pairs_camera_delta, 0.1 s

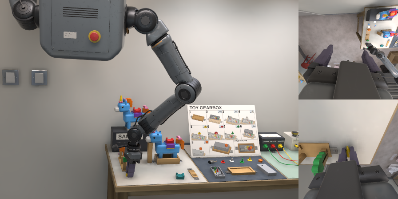R -95 362 1880, -14 97 21, 40 25 -88, 13. L -370 -260 1915, -6 97 25, 100 6 -1, 94. Base. Camera 838, 6 -97 -25

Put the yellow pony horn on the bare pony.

R: position x=+1 y=-11 z=-3 rotation rx=+0.0 ry=-0.2 rz=-0.1 grip=-13 | base forward=+0 left=+0 turn_left=+0.0
